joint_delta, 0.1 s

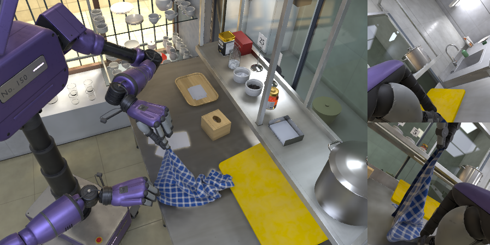R joints 35 32 -80 106 -39 -38 90, 692 35 77, 50 40 -76, 67 38 64, 0, tips 26 61 218, 30 83 218, 11 77 111, -17 72 99, -38 72 90. L joints 48 40 -65 137 -4 -86 70, 701 153 348, 53 -7 -84, -84 8 -54, 0, tips 27 -65 219, 29 -88 219, 11 -79 109, -18 -75 97, -39 -73 89. Torso joints 670. Camera 1171 -641 1476, -29 62 -73, 91 42 -1

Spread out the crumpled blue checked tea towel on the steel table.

R532505490544569469449500t501515496i501493497m500503498r499502499l500501499 L509520519505531514493500t500482495i501511496m500500500r500499499l501500501
